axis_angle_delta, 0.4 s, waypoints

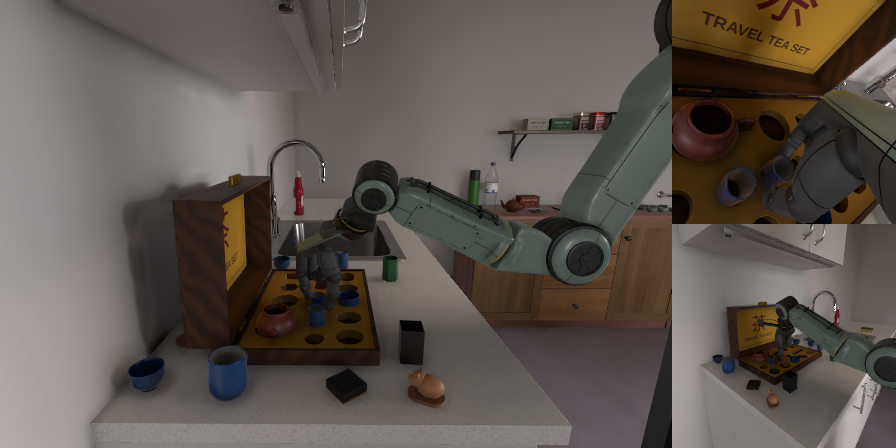R 682 -58 52, 1 0 -100, 71 -71 1, 25, tips 20 26 148, 20 86 150, 8 53 85, -13 48 78. Base. Camera 628 582 354, 3 -97 -23, -100 -3 0

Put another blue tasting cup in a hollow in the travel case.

position: 0.0 -0.9 3.1; rotation: 0.00 1.00 0.07 0.5; gripper: 3.6; thumb: 0.0 -0.9 0.0; index: 0.0 0.9 0.0; middle: 0.0 0.0 0.4; ring: 0.0 0.0 0.1
